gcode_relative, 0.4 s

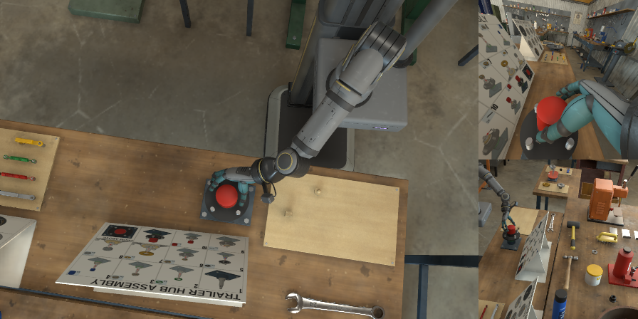R 455 -351 132, 53 -26 -81, -43 -90 0, 74, tips 13 -4 104, 20 83 106, 4 82 105. Base. Camera 606 -317 1172, -23 -1 -97, -8 100 1

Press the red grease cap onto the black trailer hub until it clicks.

G91 G1 X-3.2 Y4.1 Z18.4 A0.0 B0.0 C0.0 S80.6
M100 (thumb) 0.0 -4.7 -1.0
M100 (index) 0.1 4.5 -1.0
M100 (middle) 0.0 4.9 0.1
